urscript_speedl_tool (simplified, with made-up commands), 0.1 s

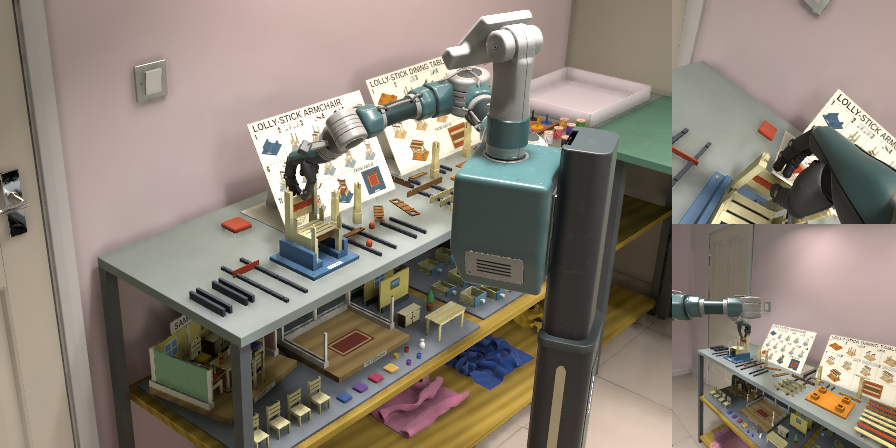R -76 880 1998, -9 99 8, -70 -12 70, 14, tips 15 32 124, 24 61 125, 6 61 125, -10 40 64, -21 39 59. Base. Camera 1037, 0 43 90, 100 -1 0

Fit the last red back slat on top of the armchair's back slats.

speedl(in_tool([0.022, 0.021, -0.129, 0.00, 0.00, 0.00]), a=5)
rq_move(219)
set_thumb([0.000, 0.000, 0.000])
set_index([0.000, 0.000, 0.000])
set_middle([0.000, 0.000, 0.000])
set_ring([0.000, 0.000, 0.000])
set_little([0.000, 0.000, 0.000])
set_base([0.000, 0.000, 0.00])
